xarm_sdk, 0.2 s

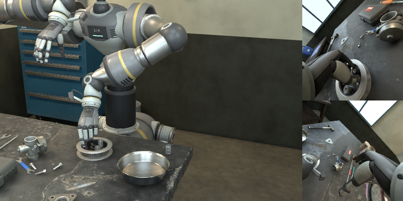R 597 33 298, 0 0 -100, 100 0 0, 81, tips 13 -10 103, 18 89 104, 3 90 105, -11 90 102, -24 88 86. L 645 166 36, 0 0 -100, -95 -30 0, 15, tips 13 -20 104, 13 -59 105, 5 -37 63, -9 -34 55, -18 -32 50. Camera 1482 700 521, -89 -32 -33, -35 94 2
right.set_servo_cartesian([596.6, 32.8, 297.5, 180.0, 0.0, 90.0])
right.set_gripper_position(850)
right.move_thumb(12.5, -10.3, 103.3)
right.move_index(17.8, 89.0, 104.3)
right.move_middle(3.3, 89.6, 105.3)
right.move_ring(-10.6, 89.9, 102.2)
right.move_little(-23.7, 87.8, 85.8)
left.set_servo_cartesian([644.6, 165.6, 36.2, 179.8, 0.1, -72.3])
left.set_gripper_position(156)
left.move_thumb(12.5, -20.3, 104.2)
left.move_index(12.7, -58.7, 104.8)
left.move_middle(5.2, -36.6, 62.5)
left.move_ring(-8.6, -33.7, 55.5)
left.move_little(-18.0, -32.4, 50.1)

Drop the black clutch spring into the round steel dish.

right.set_servo_cartesian([596.7, 32.9, 297.6, 180.0, 0.0, 90.0])
left.set_servo_cartesian([644.6, 165.6, 36.3, 179.8, 0.2, -72.3])
left.set_gripper_position(37)
left.move_thumb(12.5, -29.3, 104.2)
left.move_index(12.7, -50.7, 104.9)
left.move_middle(5.1, -37.1, 62.2)
left.move_ring(-8.7, -33.8, 55.6)
left.move_little(-17.8, -32.3, 50.0)
